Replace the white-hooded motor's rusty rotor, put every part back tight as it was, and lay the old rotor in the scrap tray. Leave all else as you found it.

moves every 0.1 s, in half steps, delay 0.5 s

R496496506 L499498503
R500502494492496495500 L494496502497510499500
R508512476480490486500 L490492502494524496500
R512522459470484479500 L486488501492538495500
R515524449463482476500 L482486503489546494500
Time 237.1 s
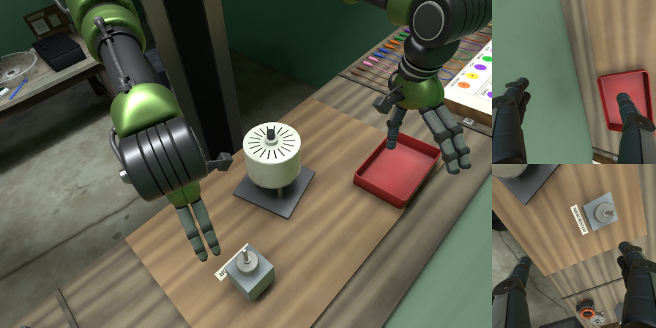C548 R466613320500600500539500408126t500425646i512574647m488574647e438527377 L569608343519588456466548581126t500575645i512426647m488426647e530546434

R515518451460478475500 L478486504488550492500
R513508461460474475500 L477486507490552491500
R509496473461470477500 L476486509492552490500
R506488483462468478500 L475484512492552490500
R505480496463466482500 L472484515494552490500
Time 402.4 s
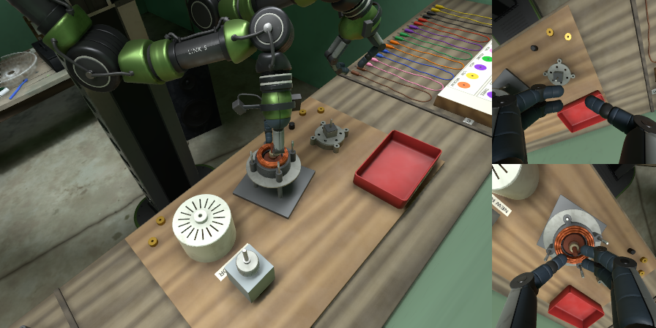C548 R504622368494600508493492599020t500481645i512518647m488518646e419571388 L554610415500600500598500520028t500523630i512478631m488478631e469581459

hold
hold
Rt500505500i500495500m500496500
hold
Rt500505500i500495500m500496500
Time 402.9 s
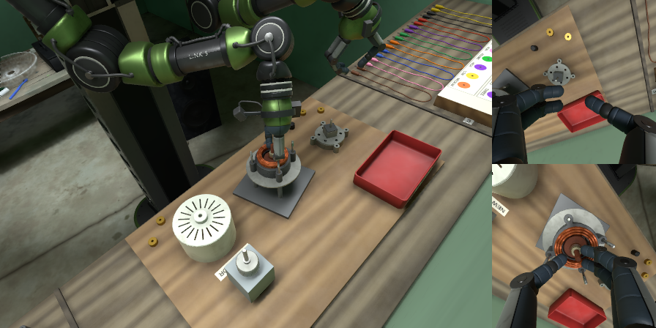C548 R504625367494600508493492599020t500481645i512518647m488518646e419572388 L554610415500600500598500520028t500523630i512478631m488478631e469581459

Rt500505500i500499500m500496500
Rt500505500m500496500
Rt500505500m500496500
Rt500505500m500496500
Rt500505500m500496500
Rm500496500
Rm500495500
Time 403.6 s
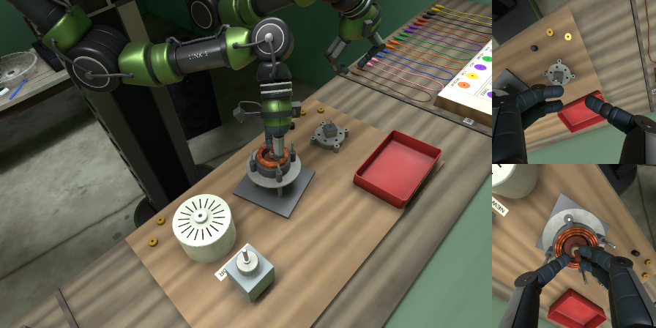C548 R504625367494600508493492599011t500486646i512515647m488514646e419572388 L554610415500600500598500520028t500523630i512478631m488478631e469581459

Rm500498500
Rt500511494i500490496m500493496
Rt500521487i500481492m500485492
Rm500486492
Rt500518490m500488494
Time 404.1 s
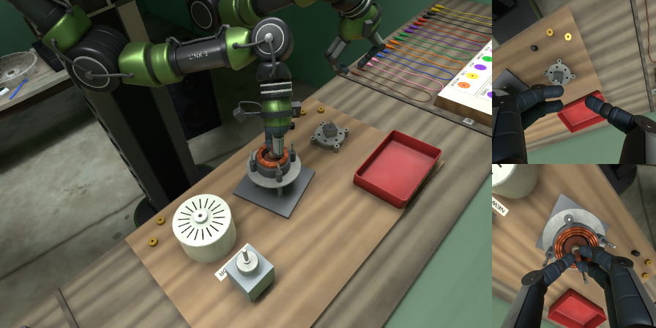C548 R504625367494600508493492599001t500494646i512515647m488509646e419572388 L554610415500600500598500520028t500523630i512478631m488478631e469581459

Rt500518489
Ri500481492m500489494
R498496501t500520488i500480491m500488494
R498492501t500520487i500479491m500487493
R498488501t500521486i500478490
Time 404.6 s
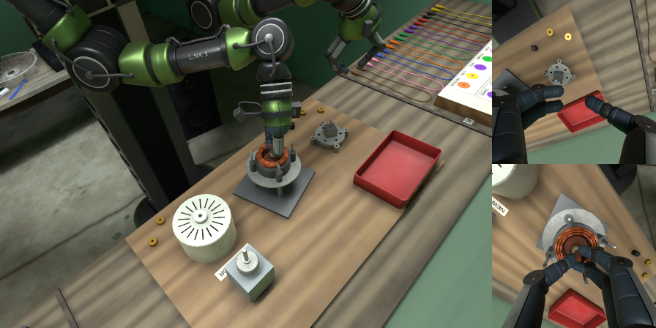C548 R504626367494600508493492599000t500498644i512515647m488503644e419572388 L554610415500600500598500520028t500523630i512478631m488478631e469581459

R498486501t500522486m500486492
R498486501t500525483i500474487m500483490
Rt500528479i500471485m500480488
Rt500531475i500467482m500477485
Rt500534471i500464479m500475483
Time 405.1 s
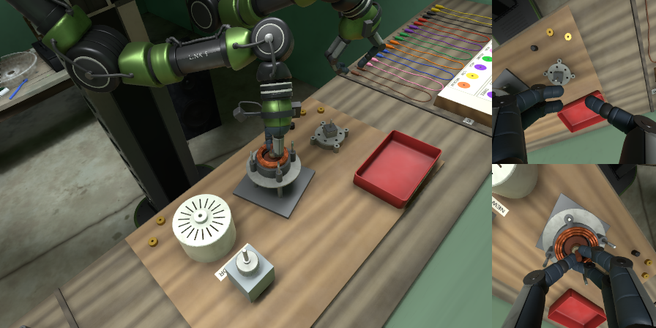C548 R504625367494600508493491599000t500498643i512515647m488502644e419572388 L554610415500600500598500520028t500523630i512478631m488478631e469581459

Ri500464478
Rt500529475m500480486
Ri500463477
R496492501m500483488
R496490501
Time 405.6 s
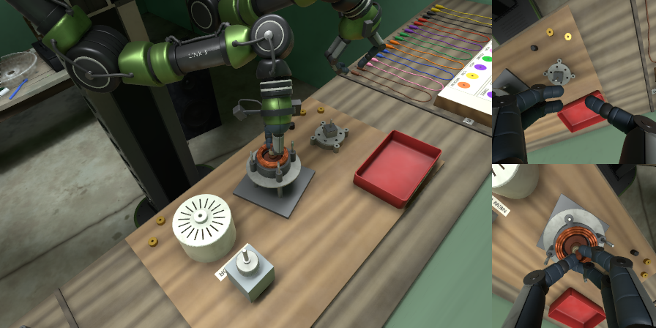C548 R504624367494600508493492599000t500500642i512515647m488500643e419572388 L554610415500600500598500520028t500523630i512478631m488478631e469581459

hold
R496488501
hold
R497488499
R497488499
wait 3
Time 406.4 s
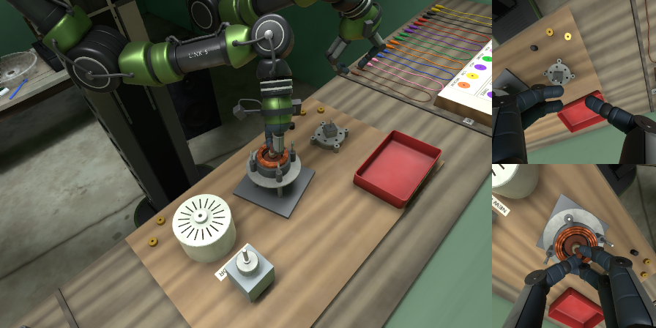C548 R504624367494600508493492599000t500503640i512515647m488494640e419572388 L554610415500600500598500520028t500523630i512478631m488478631e469581459

R498488501
R498486501
R498484501t500529476i500462476
R498484501
R498484501
R497484499
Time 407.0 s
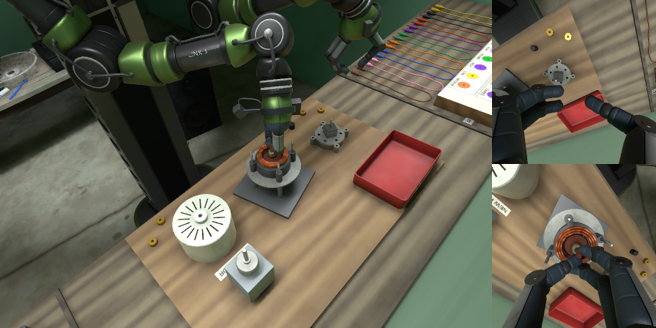C548 R504623367494600508493492599000t500503640i512515647m488494640e419572388 L554610415500600500598500520028t500523630i512478631m488478631e469581459

R496482500
R497476499
hold
R498482501
Rt500528477
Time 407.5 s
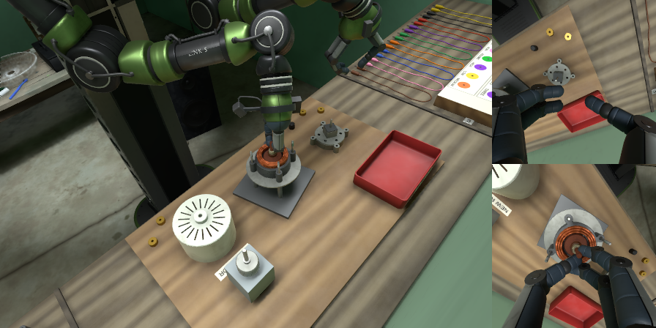C548 R504622367494600508493492599000t500503640i512515647m488494640e419572388 L554610415500600500598500520028t500523630i512478631m488478631e469581459

hold
hold
R496486501
R496480501
R496474501
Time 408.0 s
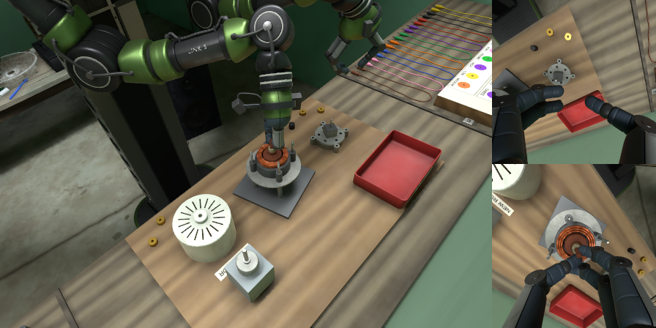C548 R504620367495600508493492599000t500503640i512515647m488494640e419571388 L554610415500600500598500520028t500523630i512478631m488478631e469581459

R497472499
R498472501
R497472499
R496472501
R496472501
R498472501
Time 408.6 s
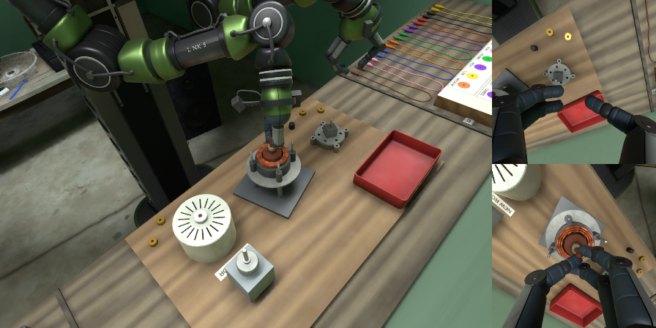C548 R504619367494600508493492599000t500503640i512515647m488494640e419571388 L554610415500600500598500520028t500523630i512478631m488478631e469581459

R498474501
R496480501
hold
Rt500528478i500461475
hold
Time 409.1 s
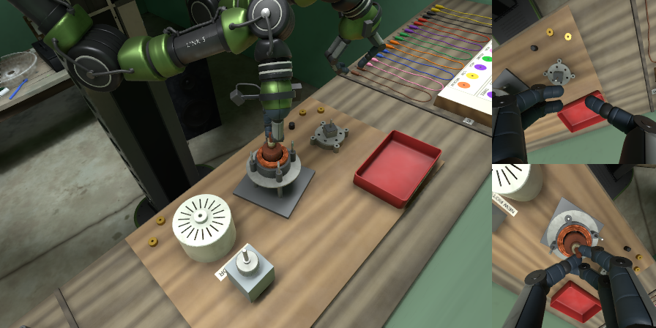C548 R504615367495600508493492599000t500503640i512515647m488494640e420571388 L554610415500600500598500520028t500523630i512478631m488478631e469581459

hold
R496500501t500515491i500478490m500491495
Rt500500499i500499500m500499500
R496502501t500494502i500508502m500503501
R496504501t500481504i500516502m500517503
R497502503t500480505i500511501m500520505
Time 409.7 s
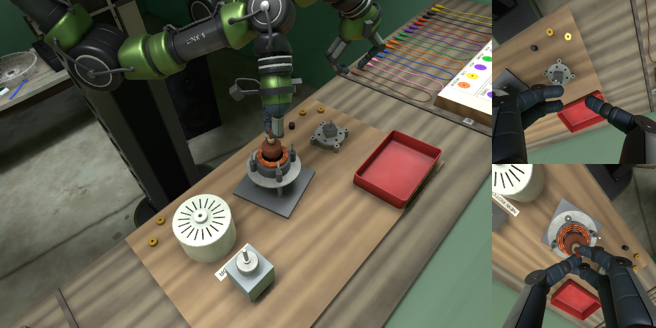C548 R504613368495600508493492599000t500503641i512515647m488494640e420571388 L554610415500600500598500520028t500523630i512478631m488478631e469581459

Rt500481505i500504500m500521506
R495498504t500482506i500499500m500521508
R495498504
R495498504m500507502
R497498503i500499500
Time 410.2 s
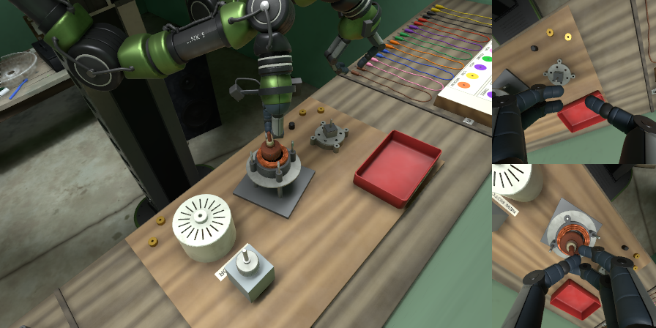C548 R504613368495600508493492599000t500500639i512517647m488495639e421571388 L554610415500600500598500521028t500523630i512478631m488478631e469581459

hold
hold
hold
hold
hold
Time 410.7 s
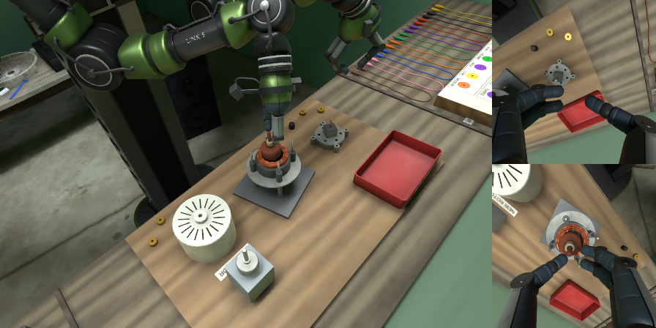C548 R504613369494600508493492599019t500482645i512519647m488517646e420571388 L554610415500600500598500520028t500523630i512478631m488478631e469581459

R493500498497500497500
R490500495496500495500
R487500494493502494500
R486500492492502495500
R484500493492502495500
R484502493492502495500
R487504494493500494500
R490510495494500496500
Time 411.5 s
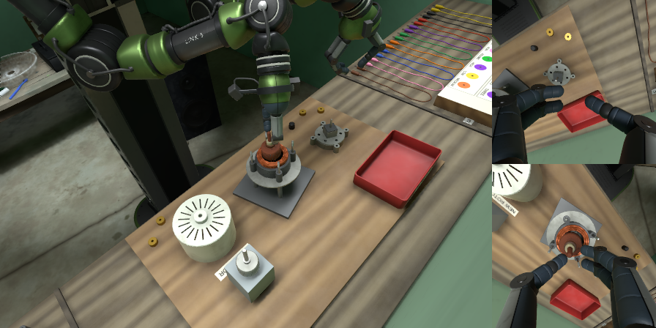C548 R503613368496600507493493599019t500482645i512518647m488518646e420571389 L554610415500600500598500520028t500523630i512478631m488478631e469581459

R493516498
R496518500
hold
hold
hold
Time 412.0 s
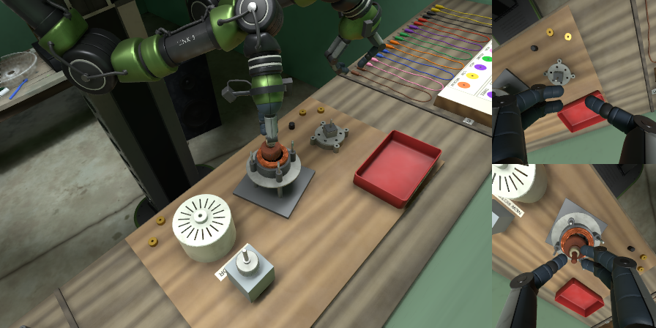C548 R501614367500600501494499600019t500482645i512518647m488518646e416573389 L554610415500600500598500520028t500523630i512478631m488478631e469581459

hold
hold
Rt500504500i500495500m500496500
hold
Ri500495500m500496500
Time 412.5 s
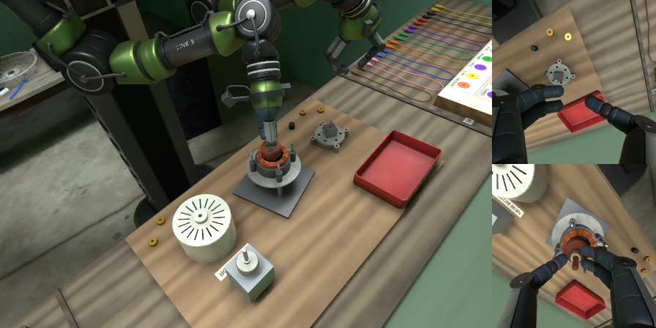C548 R501616367500600500494500600019t500482645i512518647m488518646e414574390 L554610415500600500598500520028t500523630i512478631m488478631e469581459

Rt500504500i500495500m500495500
Rt500504500i500495500
Rt500504500i500495500m500498500
Rt500501499i500498499
Rt500503498i500496498m500496498
R497496499t500504498
R497488499t500505498i500495498m500495498
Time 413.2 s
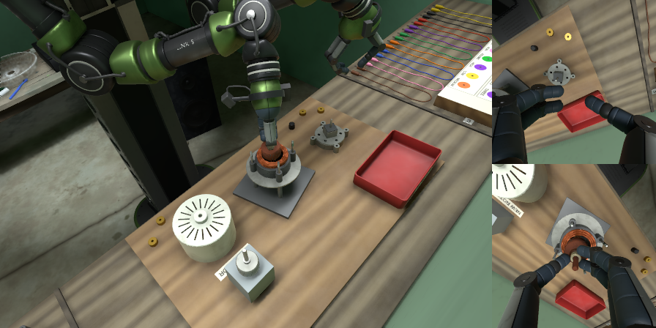C548 R501616367500600500494500600009t500486645i512512647m488513647e414574390 L554610415500600500598500520028t500523630i512478631m488478631e469581459

R497478497
R495468498
R495464498t500504499i500497499
R495462498
R495462498
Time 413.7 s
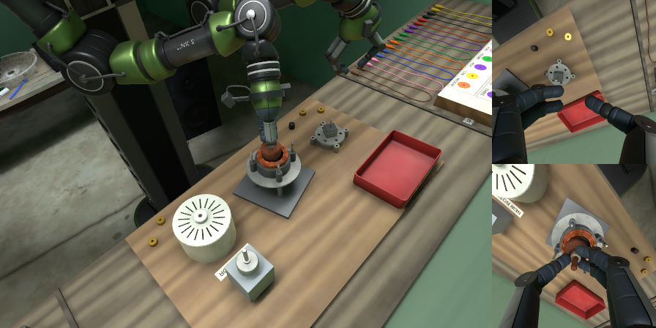C548 R501616367500600500494500600007t500487645i512511647m488512646e414574390 L554610415500600500598500520028t500523630i512478631m488478631e469581459

R495462498
R496468500
hold
hold
R497496499
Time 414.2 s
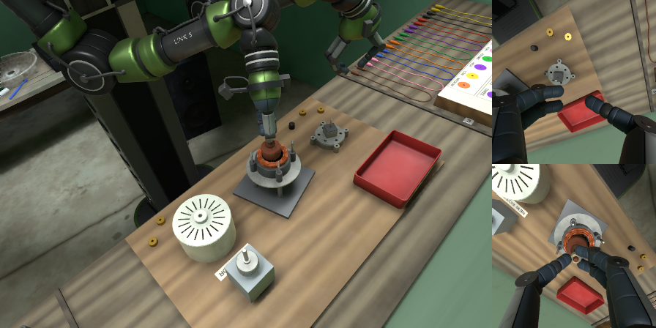C548 R500610366500600500494500600006t500488645i512510646m488512646e415574389 L554610415500600500598500520028t500523630i512478631m488478631e469581459

hold
hold
hold
R469496493 L472498479500506500500t500498499i500501499m500501499
R438494485 L446498455500514500500
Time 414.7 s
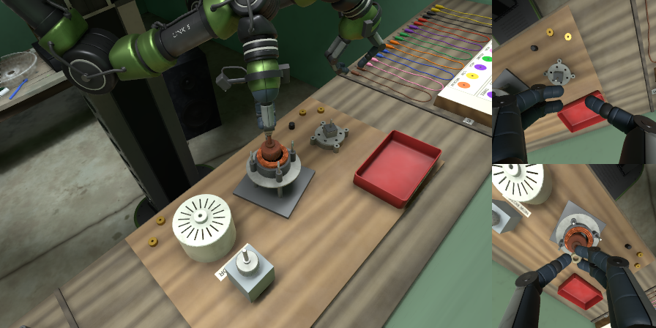C548 R500606366500600500494500600006t500488645i512510646m488512646e416573389 L554610415500600500598500520028t500523630i512478631m488478631e469581459

R404500475500502500500 L419496431500520500500
R383508468 L401496416500526500500
R370516465 L394496408500528500500
R368520463 L390496405500528500500
R368520465 L390496405500528500500
R367522466 L390496405498528501500
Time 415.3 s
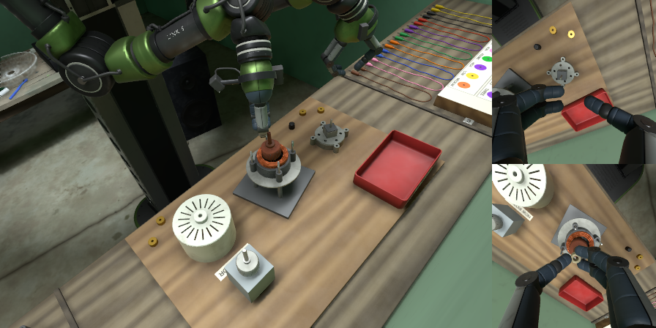C548 R496605365500600500494500600006t500488645i512510646m488512646e413574389 L550610411500600500599500517026t500522629i512479630m488479630e468581459

R367522466498502501500 L390496405498530501500
R366522464 L390496405498530501500
R366522464 L390498405498530501500
R369522467 L391498407499528503500
R384520472 L404506419499524503500
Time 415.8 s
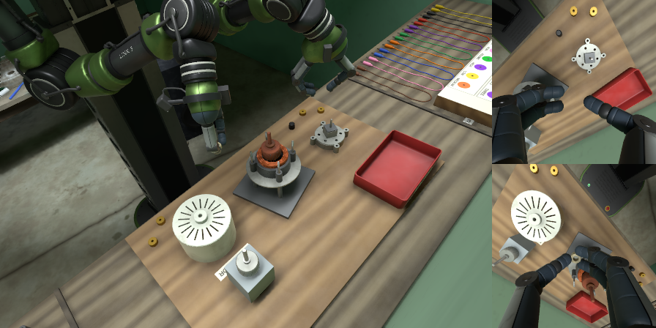C548 R471609357501600501494500600006t500488645i512510646m488512646e392581389 L530609393501600501600499498025t500521629i512479630m488479630e463582459

R406516479 L423510435499520503500
R439510487 L452512461
R467504493 L475506480
hold
hold
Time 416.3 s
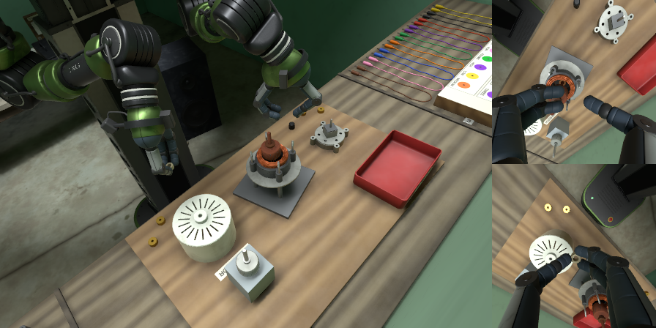C548 R445613350501600500495500600006t500488645i512510646m488512646e368582394 L509609374501600500598499478025t500521629i512479630m488479630e461581455

hold
L501502502
L501506504499500498500
L501516504
L501526504
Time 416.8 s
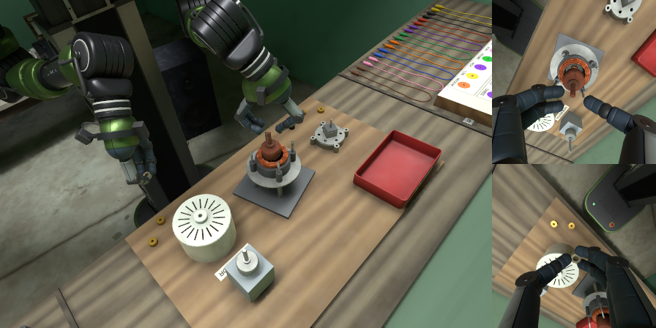C548 R435615347500600500495500600006t500488645i512510646m488512646e358580400 L501611367500600500596500472025t500521629i512479630m488479630e461581451

L501534502
L501538502
L499538503
L499538503
L499534503
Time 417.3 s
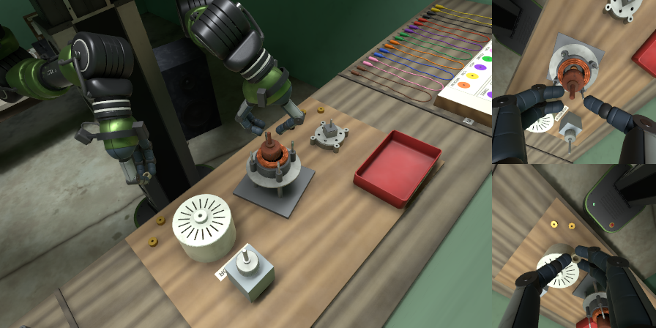C548 R435615347500600500495500600006t500488645i512510646m488512646e358580400 L501612367500600500596500472025t500521629i512479630m488479630e460581452

L499530503
L499520503
hold
hold
hold
